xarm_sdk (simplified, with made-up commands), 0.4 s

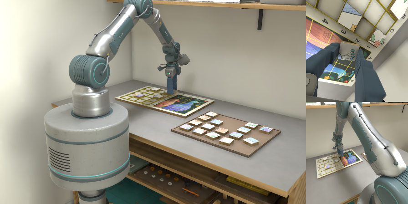R 710 7 72, 19 3 -98, 96 21 19, 46. Base. Camera -933 -968 652, 78 53 -33, 56 -83 0
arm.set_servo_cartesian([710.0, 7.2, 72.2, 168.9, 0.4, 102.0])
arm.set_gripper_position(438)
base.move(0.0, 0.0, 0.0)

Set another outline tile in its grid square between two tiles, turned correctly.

arm.set_servo_cartesian([772.1, 98.9, 60.6, 168.4, 0.3, 89.7])
arm.set_gripper_position(383)
base.move(0.2, 0.1, 0.0)
